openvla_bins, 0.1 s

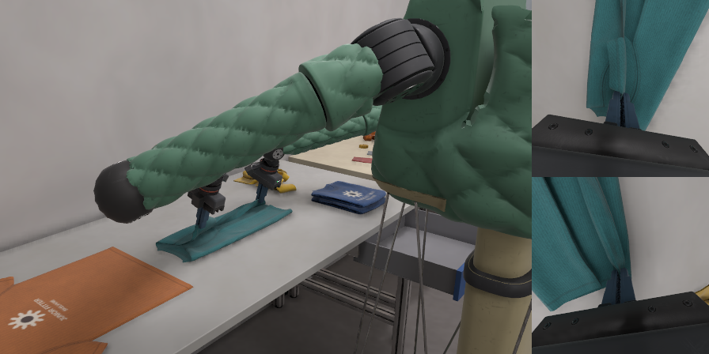R -21 79 1829, -22 85 47, -73 -47 49, 4. L -197 140 1525, -23 85 48, 73 47 -49, 4. Base. Camera 1473, 0 -95 -31

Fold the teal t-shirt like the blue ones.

129 131 128 129 128 129 9 130 137 130 131 128 129 9 128 128 128
